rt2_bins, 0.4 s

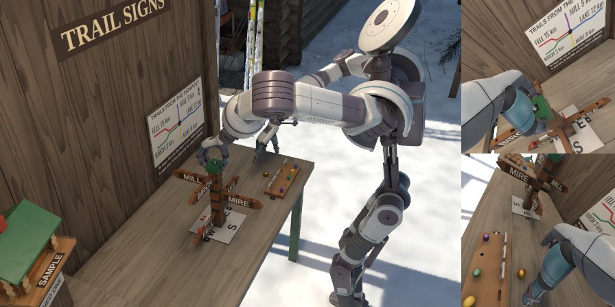R 538 -126 128, 0 0 -100, 50 87 0, 85, tips 21 -13 152, 22 129 153, 9 55 95. L 600 301 331, 0 1 -100, -100 2 0, 50, tips 22 -22 153, 30 -92 154, 6 -93 155. Base. Camera -112 1559 1347, 38 -74 -56, -90 -43 -3

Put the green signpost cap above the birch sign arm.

0 128 128 105 128 128 128 110 128 140 129 128 121 129 128 128 128 128 128 129 128 128 128 147 127 152 133 128 113 131 128 119 130 128 128 128
